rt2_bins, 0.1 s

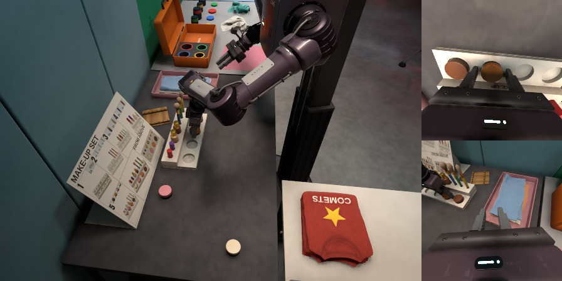R 258 -269 169, 81 14 -57, 17 -99 -1, 26. L 414 6 34, 13 -3 -99, 25 97 0, 62. Base. Camera 442 918 963, -7 -67 -74, -99 14 -3

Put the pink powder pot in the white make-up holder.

0 128 128 128 128 128 128 194 128 128 130 128 128 128 112 128 128 128
